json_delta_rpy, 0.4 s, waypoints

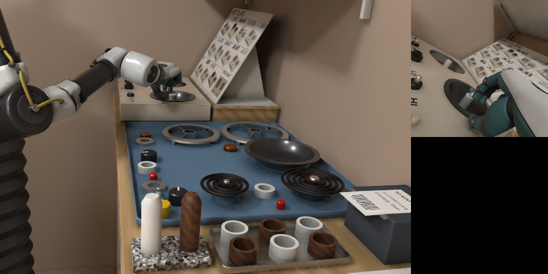R 508 -254 90, 55 20 -81, 77 24 59, 24, tips 15 26 124, 24 65 125, 7 65 125, -10 41 63, -22 40 56. Base. Camera -422 -1060 369, 78 54 -32, 59 -81 6

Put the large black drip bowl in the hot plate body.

{"arm": {"position": {"x": -12.2, "y": -16.6, "z": 23.7}, "rotation": {"roll": -0.1, "pitch": 0.4, "yaw": -2.9}, "grip": 0.31, "thumb": {"thumb_x": 0.0, "thumb_y": -1.1, "thumb_z": 0.5}, "index": {"index_x": -1.0, "index_y": 3.9, "index_z": 1.0}, "middle": {"middle_x": 0.0, "middle_y": 4.0, "middle_z": 1.0}, "ring": {"ring_x": 0.0, "ring_y": 0.0, "ring_z": 2.0}, "little": {"little_x": 0.0, "little_y": 0.0, "little_z": 1.9}}}
